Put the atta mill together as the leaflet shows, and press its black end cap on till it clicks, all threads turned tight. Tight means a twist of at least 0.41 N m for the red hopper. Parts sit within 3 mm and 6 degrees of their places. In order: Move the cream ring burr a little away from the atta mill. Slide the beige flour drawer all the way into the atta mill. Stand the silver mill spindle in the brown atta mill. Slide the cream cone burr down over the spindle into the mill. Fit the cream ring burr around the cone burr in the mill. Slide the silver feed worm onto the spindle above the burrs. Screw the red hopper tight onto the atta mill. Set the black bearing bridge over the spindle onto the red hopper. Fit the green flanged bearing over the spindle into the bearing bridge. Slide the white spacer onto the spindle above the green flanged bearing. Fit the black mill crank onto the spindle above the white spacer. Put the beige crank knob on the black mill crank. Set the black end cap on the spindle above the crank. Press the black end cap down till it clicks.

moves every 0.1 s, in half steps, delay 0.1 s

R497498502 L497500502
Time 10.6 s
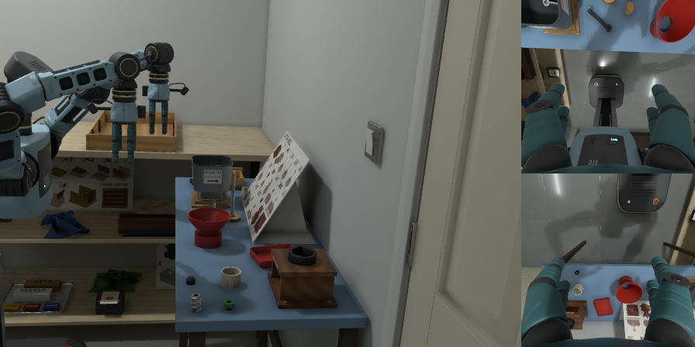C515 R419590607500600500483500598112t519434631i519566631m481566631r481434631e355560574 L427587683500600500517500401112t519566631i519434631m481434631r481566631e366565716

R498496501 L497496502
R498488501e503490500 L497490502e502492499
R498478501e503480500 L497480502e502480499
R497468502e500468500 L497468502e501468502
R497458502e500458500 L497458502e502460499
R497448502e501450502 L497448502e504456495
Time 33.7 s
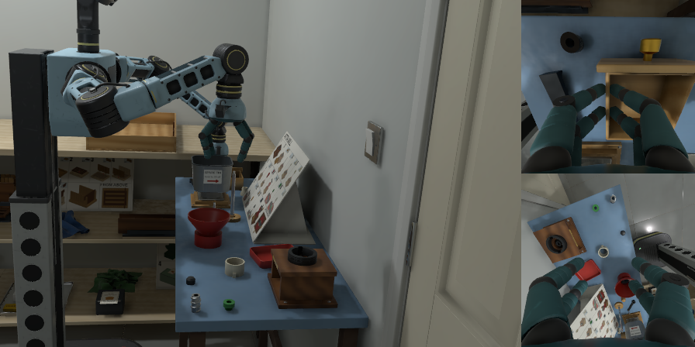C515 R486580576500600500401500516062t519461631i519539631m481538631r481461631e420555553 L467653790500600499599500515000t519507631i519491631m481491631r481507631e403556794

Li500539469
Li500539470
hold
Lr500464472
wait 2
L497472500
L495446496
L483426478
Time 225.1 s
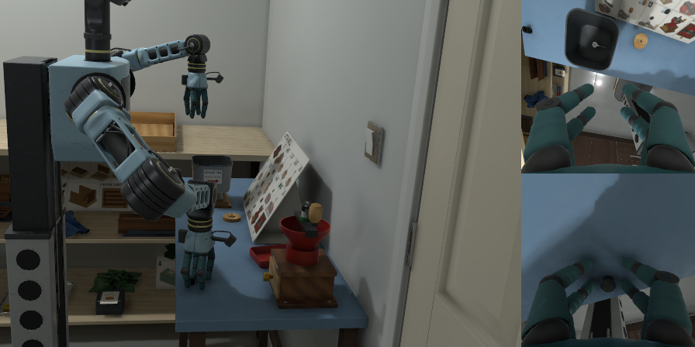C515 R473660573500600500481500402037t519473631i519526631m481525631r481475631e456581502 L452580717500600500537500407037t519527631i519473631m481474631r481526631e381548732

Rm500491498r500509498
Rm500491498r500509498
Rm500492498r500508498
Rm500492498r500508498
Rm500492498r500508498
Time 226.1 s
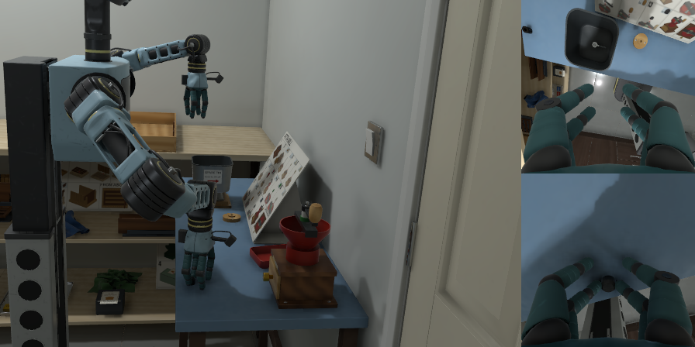C515 R473659573500600500482500402037t519473631i519526631m481517630r481483630e456581502 L452580717500600500537500407037t519527631i519473631m481474631r481526631e381548732

R513420498500468500500
R528402497500452500500
R542390496500440500500
R552386496500436500500
R562390496500434500500
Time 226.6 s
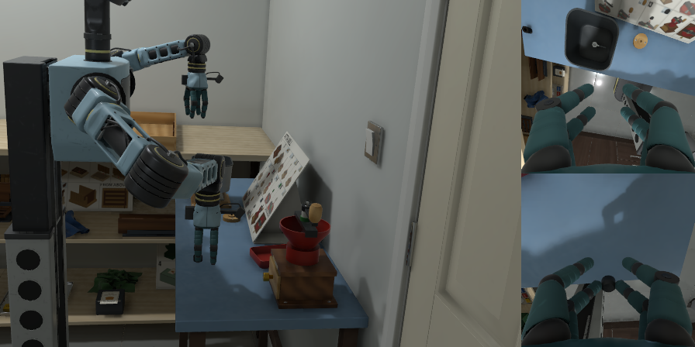C515 R479638573501600500517500401037t519473631i519526631m481518630r481483630e459572500 L452580717500600500537500407037t519527631i519473631m481474631r481526631e381548732

R570394497501432502500
R580402500501432502500e531456514
R588408501501432502500
R595414503502432499500
R599420505502432499500
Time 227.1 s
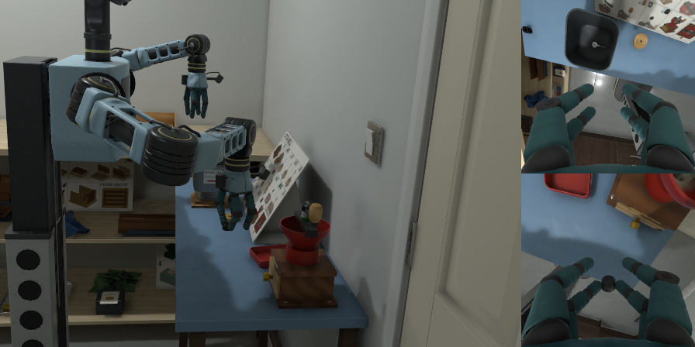C515 R497617573500600501563501423037t519473631i519526631m481518630r481483630e466563503 L452580717500600500537500407037t519527631i519473631m481474631r481526631e381548732

R602424505502434499500
R605428506500434500500
R606432507500434500500
R606434507502432499500
R606438507502434499500
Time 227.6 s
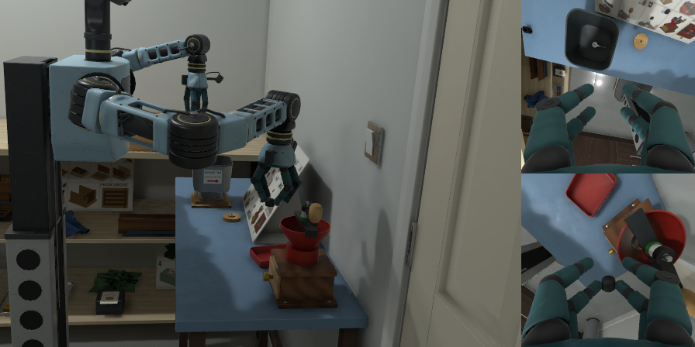C515 R521601575498600502593503463037t519473631i519526631m481518630r481483630e475557515 L452580717500600500537500407037t519527631i519473631m481474631r481526631e380548732

R599448505502438499500
R574480504500450497500
R544512502500466497500
R519522498500482497500
hold
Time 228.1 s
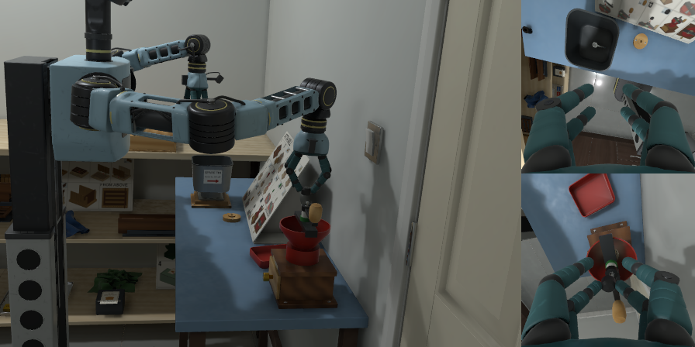C515 R536597576497600502600503497037t519473631i519526631m481518630r481483630e480554525 L452580717500600500537500407037t519527631i519473631m481474631r481526631e380548732

hold
hold
R497500500499500498500
hold
R498502497
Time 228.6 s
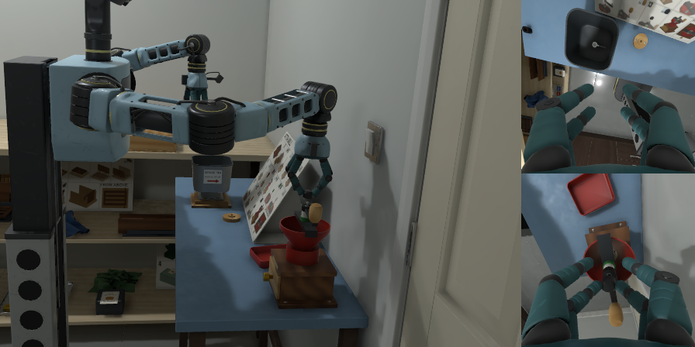C515 R536598576498600501600502498037t519473631i519526631m481518630r481483630e480554525 L452580717500600500537500407037t519527631i519473631m481474631r481526631e380548732

R498508494502500499500
R497516492503500498500
R498518494
R496518495
R498516497
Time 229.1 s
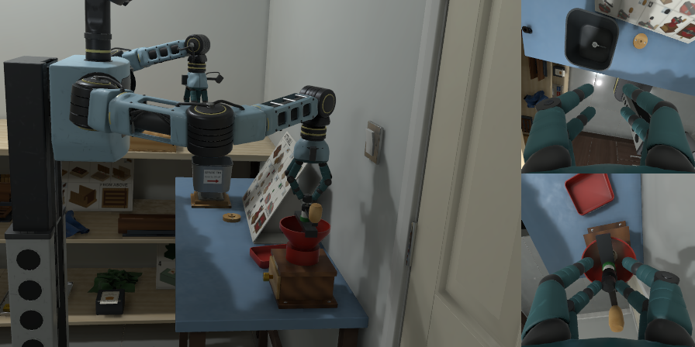C515 R536601575499600502600501498037t519473631i519526631m481518630r481483630e480556524 L452580717500600500537500407037t519527631i519473631m481474631r481526631e380548732

R499514498
hold
hold
hold
Rt500496501i500504501m500496499r500503499
Rt500479502i500521502m500518504r500482504
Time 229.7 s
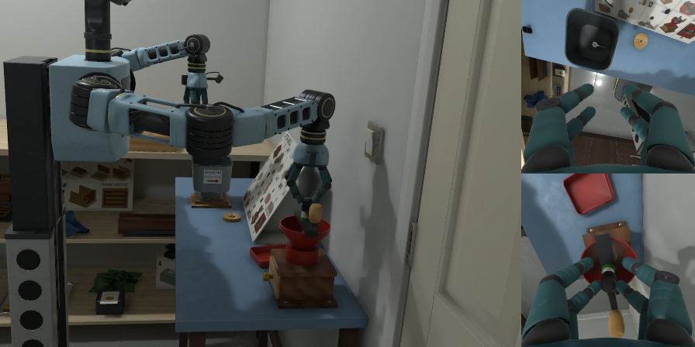C515 R536603575499600502600501498037t519473631i519526631m481518630r481483630e480556524 L452580717500600500537500407037t519527631i519473631m481474631r481526631e380548732

Rt500458497i500545496m500543501r500452501
Rt500445485i500557486m500564491r500436491
R496500498t500456482i500549480m500557483r500442482
Rt500474484m500538481r500461479
Rt500489491i500513489m500520485
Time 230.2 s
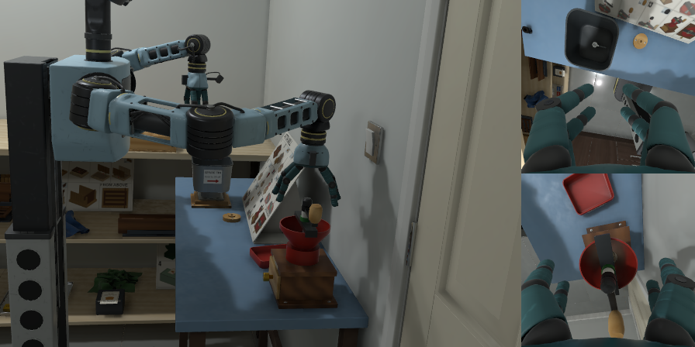C515 R536603575499600502600501498112t519412619i519586620m481580624r481419624e480557523 L452580717500600500537500407037t519527631i519473631m481474631r481526631e380548732

Rm500510491
hold
R499512488
R499538473497500500500
R499564466496500498500
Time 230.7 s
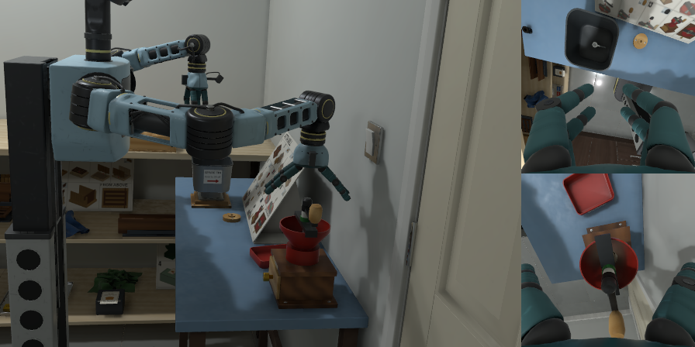C515 R536604575499600502600501498112t519406613i519594613m481593614r481406613e479558523 L452580717500600500537500407037t519527631i519473631m481474631r481526631e380548732

R499580473
R498578484
R497564492
R498542497
R497522500
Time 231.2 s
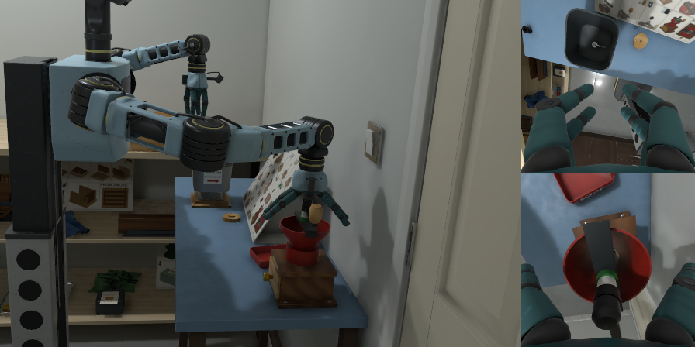C515 R536620570500600501600500498112t519406613i519594613m481593614r481406613e478563521 L452580717500600500537500407037t519527631i519473631m481474631r481526631e380548732

hold
hold
hold
R498500497
R498504497
R499510498
